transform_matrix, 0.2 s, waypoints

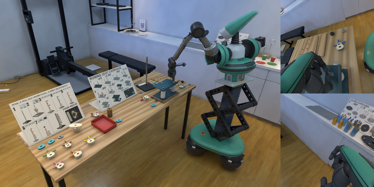R 547 -363 169, 27 22 -94, 64 -77 1, 34, tips 16 13 110, 15 80 110, 6 44 74, -10 40 66, -21 39 60. L 287 433 139, -17 6 -98, -76 63 17, 2, tips 18 -34 106, 18 -58 108, 7 -44 67, -9 -41 59, -22 -41 53. Base. Camera -1009 1512 940, 76 -43 -49, -49 -87 1
right matrix: 0.721 0.638 0.270 0.547 0.600 -0.770 0.217 -0.363 0.346 0.005 -0.938 0.169; gripper: 0.034; thumb: 0.016 0.013 0.110; index: 0.015 0.080 0.110; middle: 0.006 0.044 0.074; ring: -0.010 0.040 0.066; little: -0.021 0.039 0.060
left matrix: -0.630 -0.757 -0.170 0.287 -0.774 0.631 0.060 0.433 0.062 0.169 -0.984 0.139; gripper: 0.002; thumb: 0.018 -0.034 0.106; index: 0.018 -0.058 0.108; middle: 0.007 -0.044 0.067; ring: -0.009 -0.041 0.059; little: -0.022 -0.041 0.053
base: 0.000 0.000 0.000

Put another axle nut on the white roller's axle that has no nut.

right matrix: 0.721 0.638 0.269 0.547 0.600 -0.770 0.217 -0.363 0.346 0.005 -0.938 0.169; gripper: 0.035; middle: 0.006 0.044 0.075; ring: -0.010 0.040 0.065; little: -0.021 0.039 0.059
left matrix: -0.630 -0.757 -0.171 0.285 -0.774 0.630 0.063 0.434 0.060 0.172 -0.983 0.131; gripper: 0.000; thumb: 0.018 -0.035 0.105; index: 0.018 -0.056 0.107; ring: -0.010 -0.041 0.060; little: -0.021 -0.041 0.053
